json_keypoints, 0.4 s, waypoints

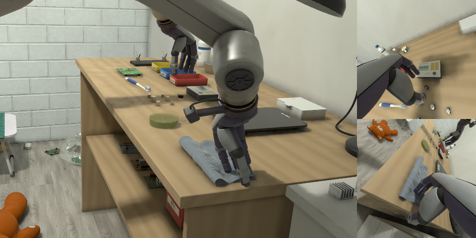R 655 -268 24, 29 -15 -95, 15 98 -11, 62, tips 17 13 137, 26 93 139, 5 89 138, -15 90 134. L 738 321 95, -1 -2 -100, -81 -59 2, 55, tips 17 -16 137, 26 -87 138, 6 -87 138, -15 -88 134. Camera 291 -954 368, 31 90 -31, 95 -31 6
{"right": {"points": [620.1, -250.7, 137.4, 648.9, -308.4, 28.3, 660.9, -227.9, 19.6], "thumb": [16.6, 12.7, 136.8], "index": [26.3, 92.6, 138.5], "middle": [5.5, 89.5, 138.0], "ring": [-15.3, 90.3, 133.7]}, "left": {"points": [740.0, 322.7, 214.9, 707.9, 298.9, 95.7, 768.8, 342.9, 94.2], "thumb": [16.6, -15.6, 136.7], "index": [25.8, -87.3, 138.5], "middle": [5.5, -87.1, 138.2], "ring": [-15.1, -87.6, 133.7]}}

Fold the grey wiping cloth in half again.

{"right": {"points": [603.0, -286.0, 134.2, 630.7, -344.3, 25.5, 644.2, -266.4, 16.2], "thumb": [16.7, 12.8, 136.8], "index": [26.2, 87.6, 137.5], "middle": [5.5, 89.7, 138.1]}, "left": {"points": [740.1, 322.6, 214.9, 708.1, 298.8, 95.6, 768.8, 342.7, 94.2], "thumb": [16.5, -15.7, 136.8], "index": [25.9, -87.1, 138.4], "middle": [5.5, -86.9, 138.2], "ring": [-15.3, -87.4, 133.7]}}
